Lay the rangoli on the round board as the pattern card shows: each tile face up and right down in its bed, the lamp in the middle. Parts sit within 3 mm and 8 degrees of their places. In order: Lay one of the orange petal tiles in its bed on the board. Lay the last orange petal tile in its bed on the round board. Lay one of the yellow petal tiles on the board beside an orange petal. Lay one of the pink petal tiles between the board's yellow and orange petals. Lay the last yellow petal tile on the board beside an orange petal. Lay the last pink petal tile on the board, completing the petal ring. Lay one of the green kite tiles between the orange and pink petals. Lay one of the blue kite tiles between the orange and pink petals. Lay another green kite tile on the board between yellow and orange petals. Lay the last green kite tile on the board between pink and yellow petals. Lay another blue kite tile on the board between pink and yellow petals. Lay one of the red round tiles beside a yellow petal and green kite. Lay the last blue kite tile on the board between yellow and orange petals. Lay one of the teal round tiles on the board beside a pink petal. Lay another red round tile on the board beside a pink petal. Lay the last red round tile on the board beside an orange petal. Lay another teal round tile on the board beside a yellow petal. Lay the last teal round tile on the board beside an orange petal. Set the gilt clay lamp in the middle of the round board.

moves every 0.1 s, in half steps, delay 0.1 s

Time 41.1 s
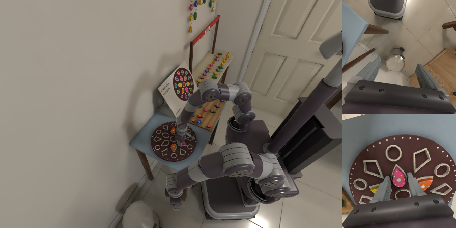C550 R509753398500600500449500414040e541634399 L496727303500600500502500400094e545621304

R500498500
hold
hold
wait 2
R503486500
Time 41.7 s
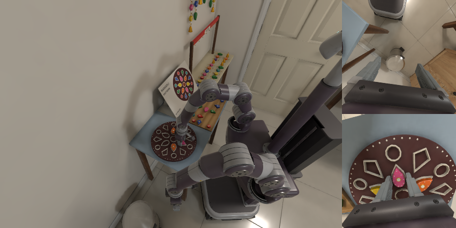C550 R508752398500600500449500414039e541634399 L496727303500600500502500400094e545621304

R503470503
R507456514500504500500
R514452530500508500504
R525462557500516500500
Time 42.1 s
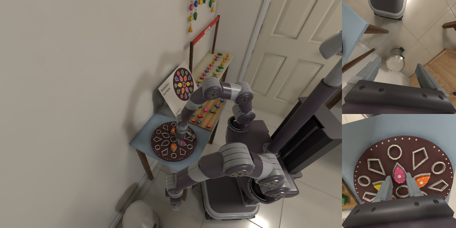C550 R509747399500600500448500415039e545629400 L496727303500600500502500400094e545621304

R533478582500524500500
R541492600500532500500
R548498614501534498500
R549498619501536498500
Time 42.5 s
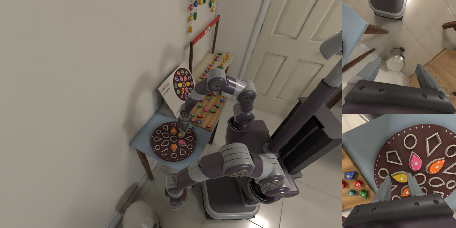C550 R516742418499600499432499427043e552624412 L496727303500600500502500400094e545621304

R549498619501536498500
R550500620501536498500
R550500618504536498500
R550500618504536498500
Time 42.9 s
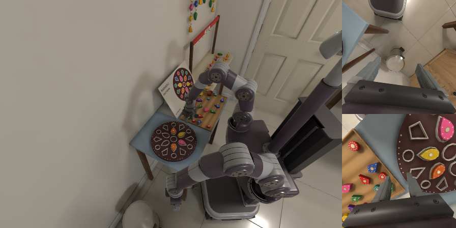C550 R526742443500600498415499447043e558624427 L496727303500600500502500400094e545621304

R550500618503536500500
R549500619503534500500
R549498619503534500500
R550498618503536497500
